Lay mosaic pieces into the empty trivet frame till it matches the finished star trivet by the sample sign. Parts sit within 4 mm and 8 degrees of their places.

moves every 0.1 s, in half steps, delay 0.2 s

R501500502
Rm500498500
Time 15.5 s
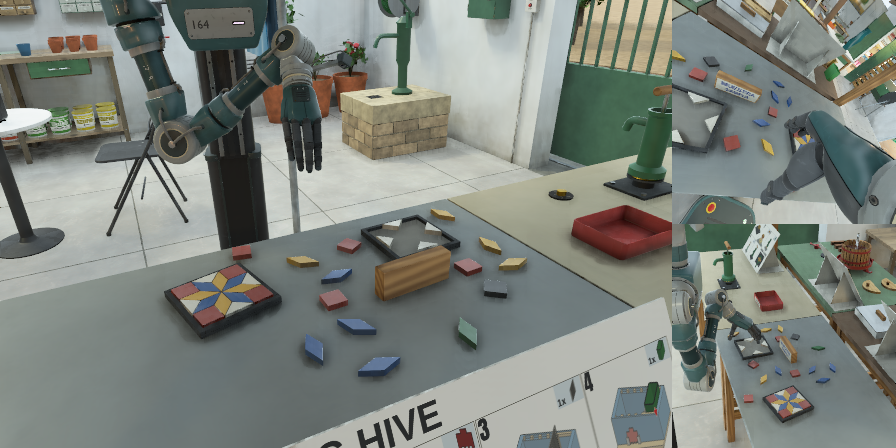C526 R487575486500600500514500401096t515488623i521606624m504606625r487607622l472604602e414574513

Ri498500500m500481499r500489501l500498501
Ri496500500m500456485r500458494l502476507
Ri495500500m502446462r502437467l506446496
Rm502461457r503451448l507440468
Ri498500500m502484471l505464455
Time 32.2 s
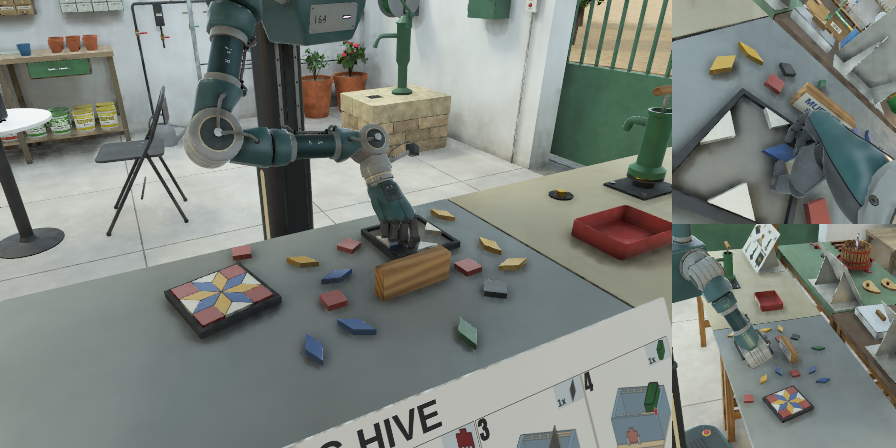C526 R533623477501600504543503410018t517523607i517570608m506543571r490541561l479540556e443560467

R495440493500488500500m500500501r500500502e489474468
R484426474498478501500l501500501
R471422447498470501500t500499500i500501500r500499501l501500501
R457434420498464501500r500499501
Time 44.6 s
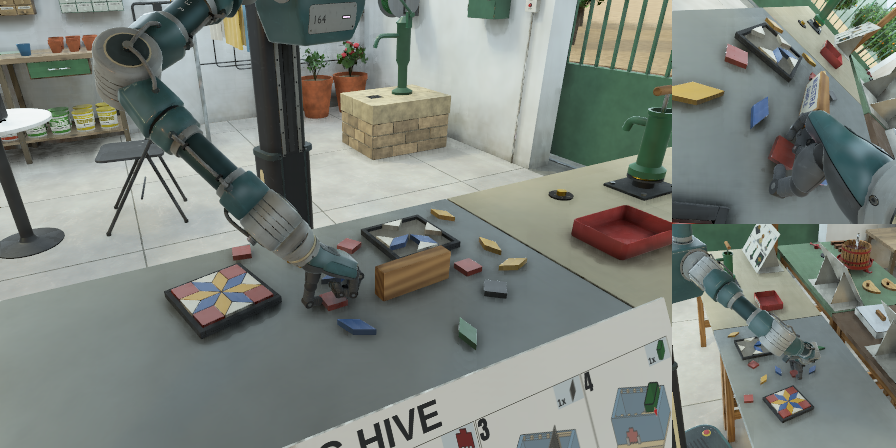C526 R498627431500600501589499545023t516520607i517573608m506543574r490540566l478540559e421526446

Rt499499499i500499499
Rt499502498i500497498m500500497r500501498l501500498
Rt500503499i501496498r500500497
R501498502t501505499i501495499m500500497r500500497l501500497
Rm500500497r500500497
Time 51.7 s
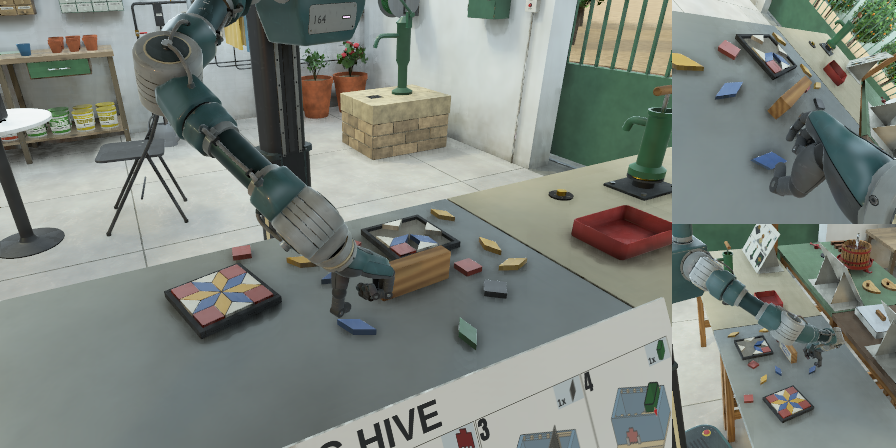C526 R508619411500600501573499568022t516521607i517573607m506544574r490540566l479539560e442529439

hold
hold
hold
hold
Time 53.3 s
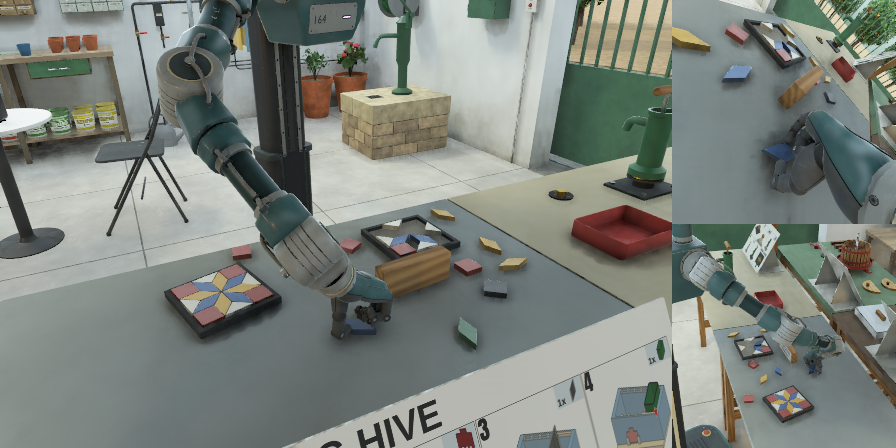C526 R508626411500600501572499569015t517526607i518569608m506544574r490540566l479539560e446533441

Rt500499500i500499500
Rt500501499i500498499m500500499r500500499l500500499
Rt500504498i501496498m500500497r500500497l500500497
hold
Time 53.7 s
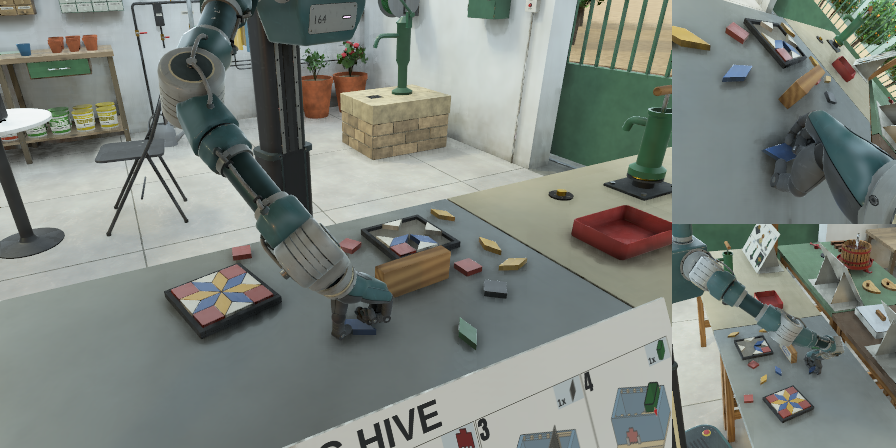C526 R508626411500600501572499569014t517526607i517565608m506544574r490540566l479539559e446533441

Rt500505499i501495498m500500497r500500497l501500497
Rm500500497r500500497
R501492504m500500497r500500497l501501498
R501480504i501494498m500500497r500500497l500500498
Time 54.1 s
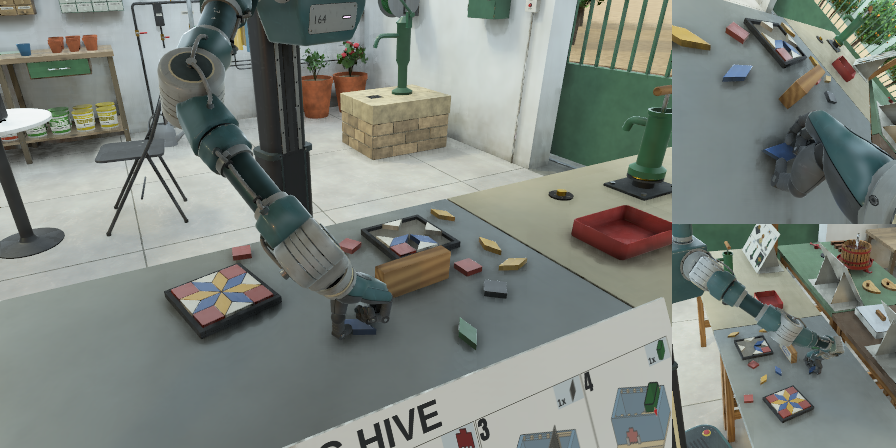C526 R508626411500600501572499569012t517527607i518565608m506544570r490540562l479539556e446533441

R502458506500502500500
R502436512m500500497r500501497l500500498
R509418531500506500500
R519410559499508498500m500500497l500501498e438446492
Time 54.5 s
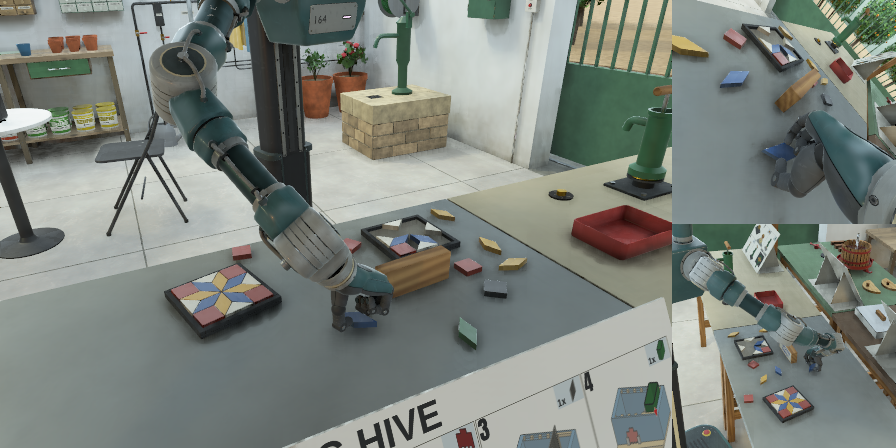C526 R508619412500600501573500569012t517527607i518565608m506544566r490540559l479539553e441529440

R529420589500508500500e442450497
R536442613502508499500m500501498r499501499l500501499e456462501
R542466625502510499500
R541482630502510499500
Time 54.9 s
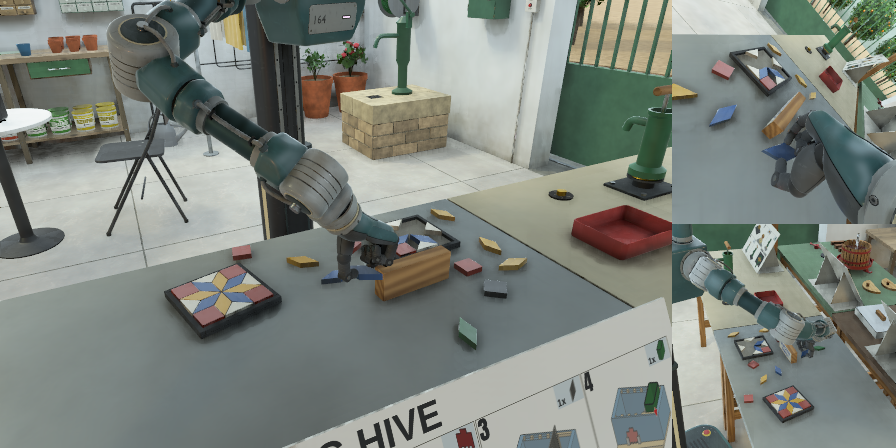C526 R512605424500600500576500565012t517527607i518565608m506544564r490541557l479540552e431521439

R541492630502508499500r500502499l500501500
R540498630502508499500
R541500630500510500500
R540502632500510500500
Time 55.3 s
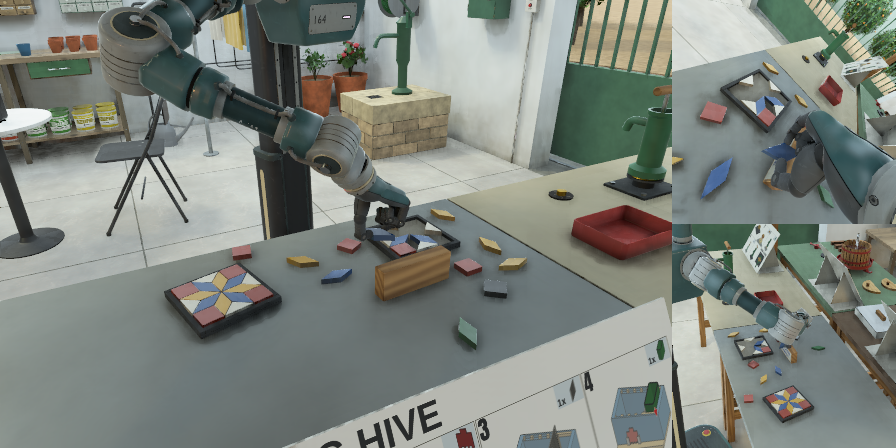C526 R521602452499600500580501560012t517527607i518565608m506545563r490543556l478542551e428519439

R540510630502508499500
R536526627502508499500
R532546609500508500500
R524564585500508500500
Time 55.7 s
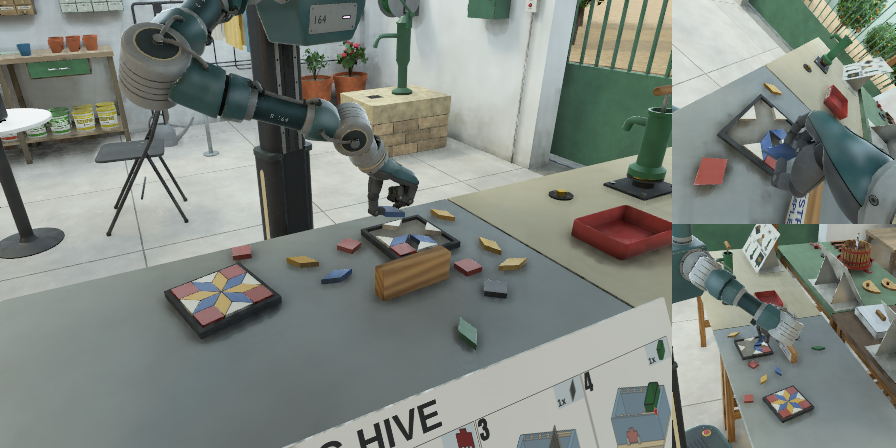C526 R528605477499600500584501555012t517527607i518565608m506545563r490543556l478542551e435527440

R516568556500506500500e526554527
R506560530500504500500e516536520
R503538509e508518512
R499518503497502499500e499506504
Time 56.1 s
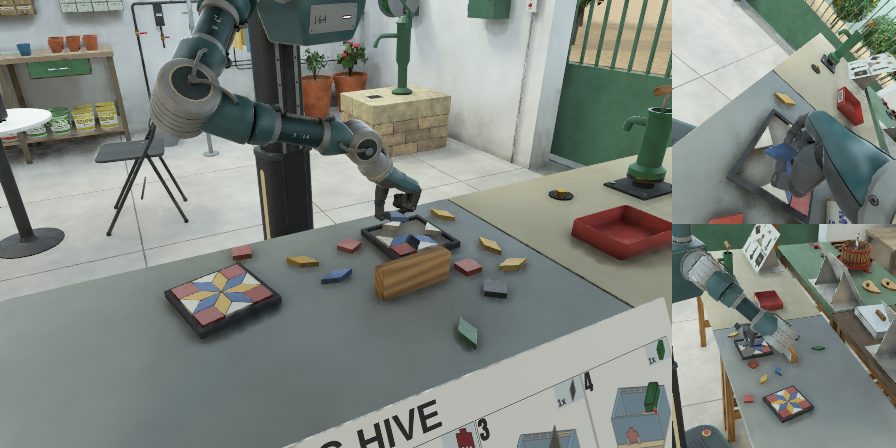C526 R532617490499600500586501551012t517527607i518565608m506545563r490543556l478542551e441539445

Re498500501
hold
hold
R501502502501502502500
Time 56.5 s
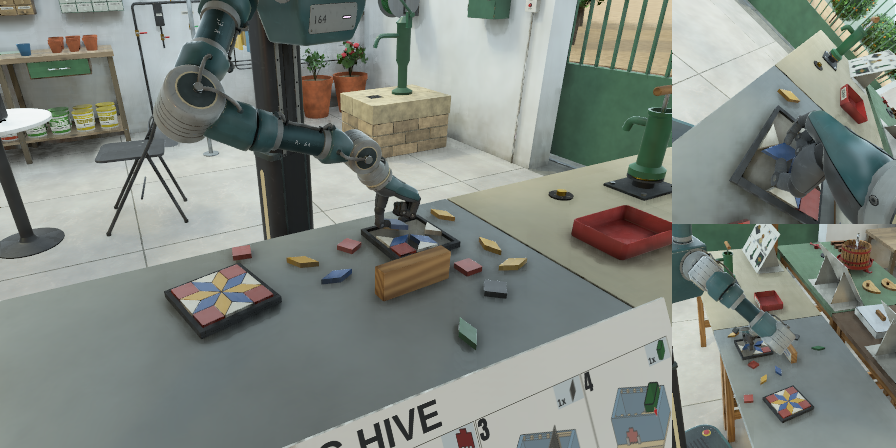C526 R532619490499600499587501550012t517527607i518565608m506545563r490543556l478542551e441540446

R501508504501504504500
R501512504
R501514504501504502500t500503498i500496498
R501514504500506500500t500501499i500499499
R501510504500510500500t500499500i500501500
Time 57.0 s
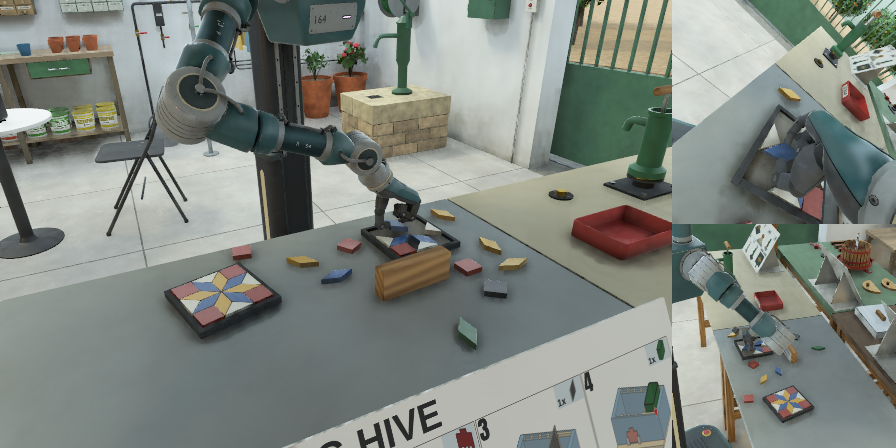C526 R532621490498600500588502548012t517527607i518565608m506545563r490543556l478542551e442541447

R501504504t500498500
Rt500497500i500502500
Rt500496500i500505500m500500502r500499501l500499501
Rt500498500m500499506r500500503l500500503
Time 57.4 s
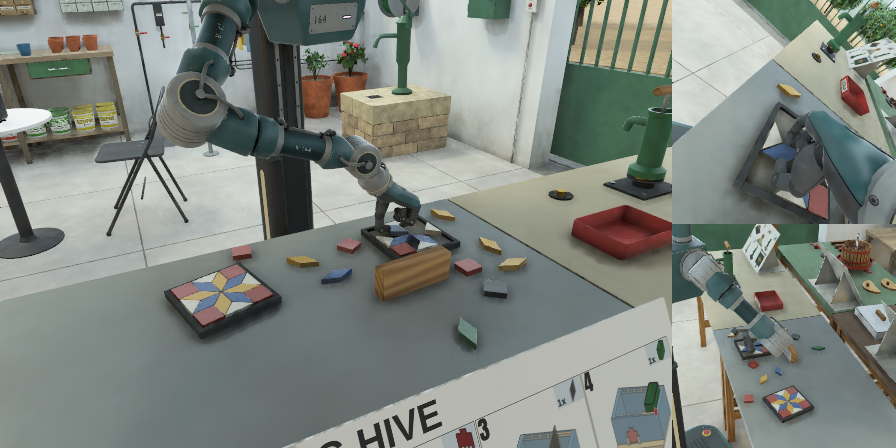C526 R532623490497600500590502544014t517526607i518566608m506545563r490543556l478542551e441543449

Ri500502500r500498506l500499504
R499500503i499500500m500500506r500499503l501497504
Rm500500506r500497504l501498504
Rt500501500r500498504l501499504
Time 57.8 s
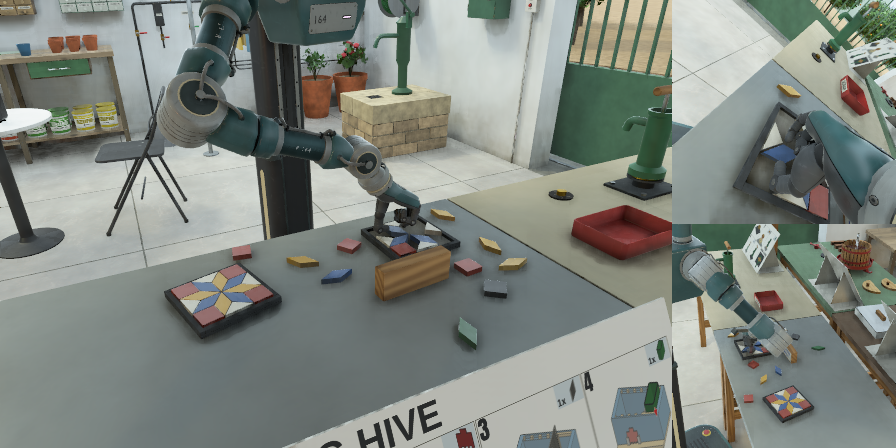C526 R532623490498600500590502544018t517523607i518570608m506544568r490542561l478541555e441543449

hold
R501502502m500500501r500500502
Rr500501501
Rr500501501
